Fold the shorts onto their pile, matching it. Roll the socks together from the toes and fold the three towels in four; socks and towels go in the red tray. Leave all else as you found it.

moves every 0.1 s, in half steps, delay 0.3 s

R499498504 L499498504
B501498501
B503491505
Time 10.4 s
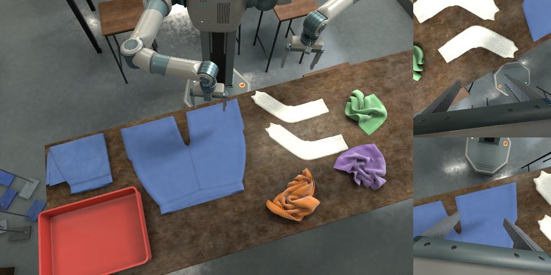C566 R491777410500600500599500490128e414719445 L597767459500600500401500510128e658689518

R497498501 B507482511
B511472516
B515464520
B517457524
B520451528
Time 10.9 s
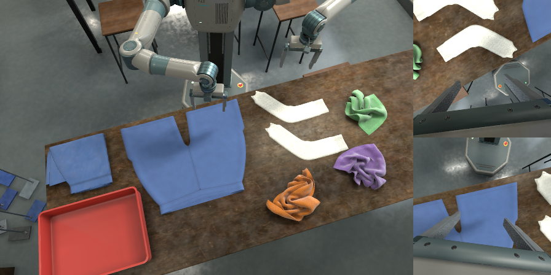C566 R490777408500600500600500492128e412719442 L595767460499600500400499508128e655689519

B522445532
L499498502 B524441534
B526439535
B527437536
B526437537
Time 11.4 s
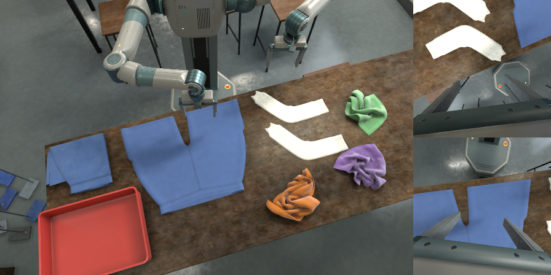C566 R479777399500600500600500503128e399719426 L577767462500600500400500497128e633689526

B525438536
B525440535
B523444533
B521449530
B518455526
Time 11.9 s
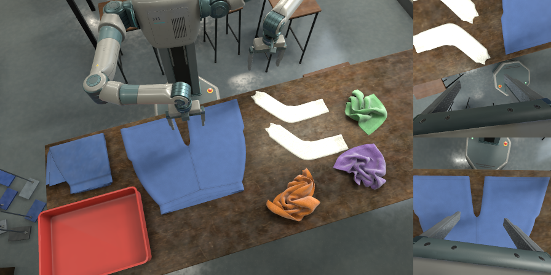C566 R466777385500600500599500516128e384719402 L555767461500600500401500484128e602689533

B516461522
B512469517
B509478513
B505488508
hold
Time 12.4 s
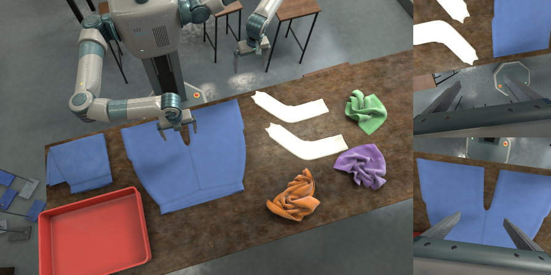C566 R458777374500600500597500526128e374719381 L539767458500600500403500474128e577690535

hold
hold
hold
hold
hold
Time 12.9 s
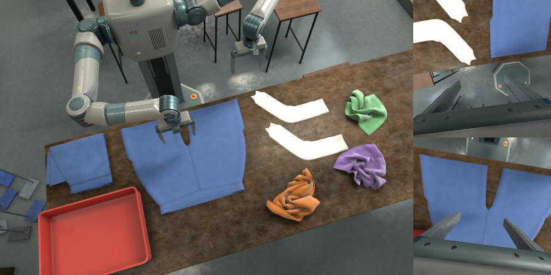C566 R457777372500600500596500528128e372719376 L536767458500600500404500472128e571690535

hold
hold
R459486489
R420474473
R388464461
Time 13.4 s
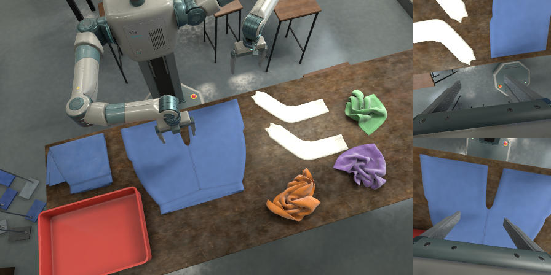C566 R457777372500600500596500528128e372719376 L536767458500600500404500472128e571689535

R382464461
R386464462
R389464466
R390464464
R388464463
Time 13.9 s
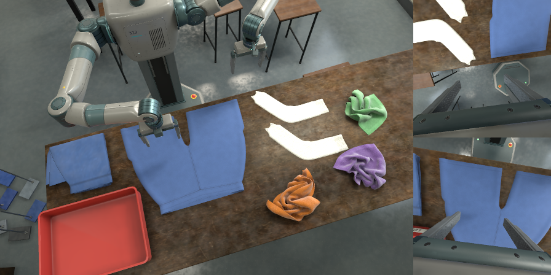C566 R438772365500600500596500528128e357717375 L536767458500600500404500472128e571689535

R386466462e411482519
R384466462e411466526
R386464462e416462530
R388464463e422474530
R387464465e426488530
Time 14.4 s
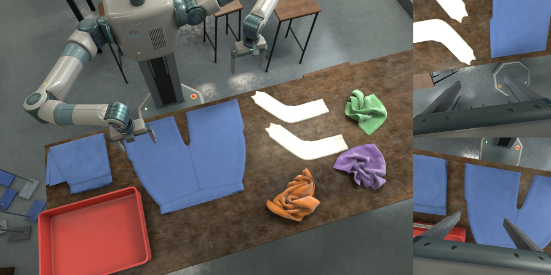C566 R413764357500600500596500528128e335714378 L536767458500600500404500472128e571690535

R388464463e431494529
R388466463e436482531
R388466463e442472533
R388464463e447476533
R388464463e452486531
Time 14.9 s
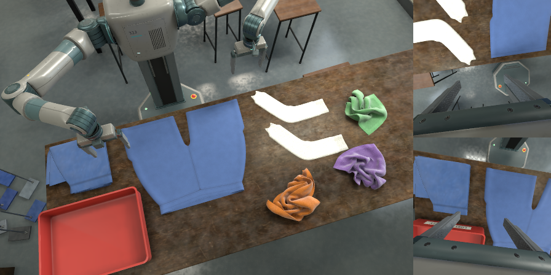C566 R388756348500600500596500528128e316709385 L536767458500600500404500472128e571690535

R388464463
R386466462
R388464463e467484526
R393466465e473474526
R428476476
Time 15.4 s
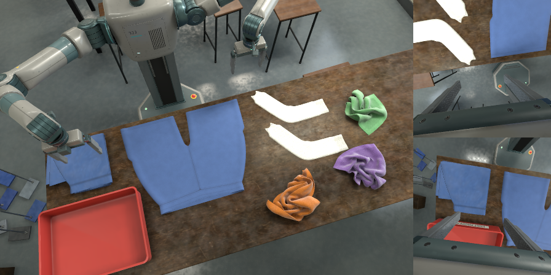C566 R363749339500600500596500528128e303705392 L536767458500600500404500472128e571690535

R465488491
hold
hold
hold
hold
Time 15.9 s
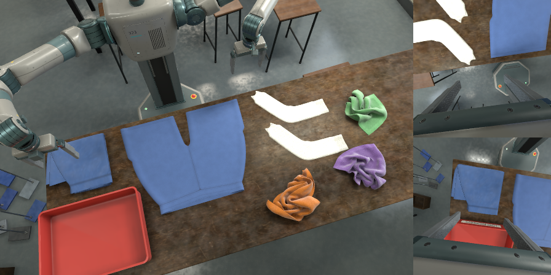C566 R346743333500600500596500528128e297702397 L536767458500600500404500472128e571690535

hold
R499496504
R499496504
hold
R499498504
hold
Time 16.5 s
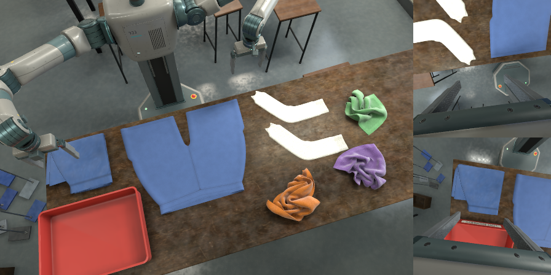C566 R346743333500600500596500528128e297702397 L536767458500600500404500472128e571690535

hold
R528510500500516500494 L485504494500490500494
R556522498500530500488 L472508485500480500488
R579530496500540500500 L462512477500474500500
R581532495500544500494 L461514474500474500494
R583530496498544499500 L458514475500474500500
R582530498498544499494 L459512478498472499494
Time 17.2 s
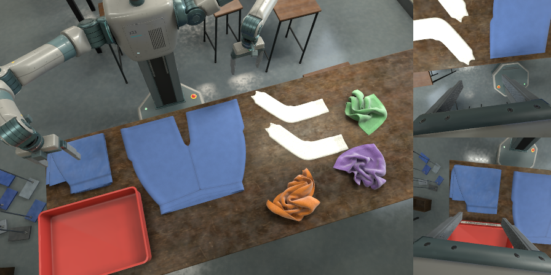C566 R351745333500600500598500520116e299702396 L534767457500600500406500467116e570686532

R581530497501542498500e555500470 L459512478497472501500
R581530497501542498494 L460512476497472501494
R581530495500544500500 L460512476499472502500
R581532495498544499494 L460512476499472502494
R581532495498544499500 L458512475499474502500
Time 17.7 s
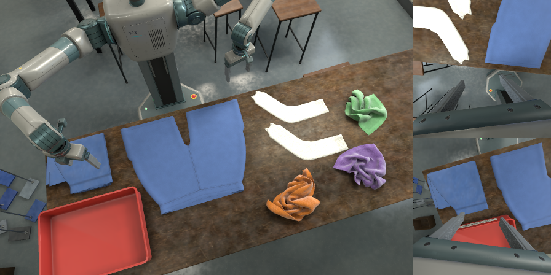C566 R369752331500600500599500486104e309702389 L525771451501600501415501448104e566674519

R581530497498542499495 L458514475499474502495
R581530497501542498500 L457512477498474499500
R581532497501544498494 L459512478498472499494
R581532497498544499500 L460512476500472500500e478488436
R581530497498544499494 L460514476499472502494e490506438
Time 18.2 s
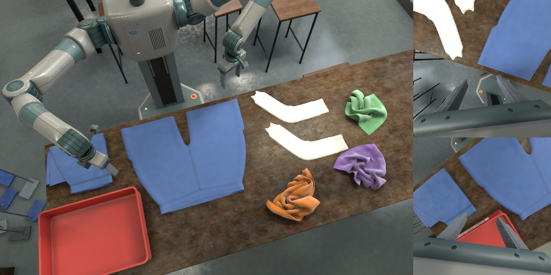C566 R388760330499600500588500453087e322703383 L516774445500600501428500431087e560666505

R581530497498542499500 L460514476499472502500e499520442
R583530496500542500494 L460514476497474501494e501524442
R583530496500542500500 L460512476499474502500e499526442
R581530495498544499494 L460512476500472500494e497526441
R579530496498544499500 L460512476500472500500e497528441
